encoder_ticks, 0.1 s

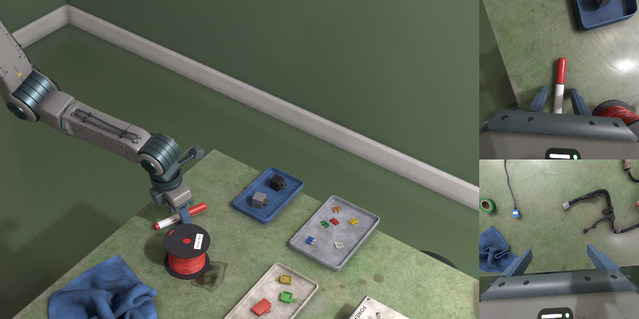R joints 48 0 68 0 -116 0, 724 -239 265, 0 0 -100, 0 -100 0, 110. L joints 10 20 82 6 -87 67, 539 449 17, 8 23 -97, 94 -35 0, 46. Torso joints 918. Camera 1362 -578 1314, -41 64 -65, 82 58 5
2592,2048,2820,2047,733,2048,110,2164,2271,2985,2120,1055,2811,46,918

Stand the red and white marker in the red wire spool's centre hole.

2592,2048,2820,2047,733,2048,110,2166,2275,2985,2131,1049,2809,46,918
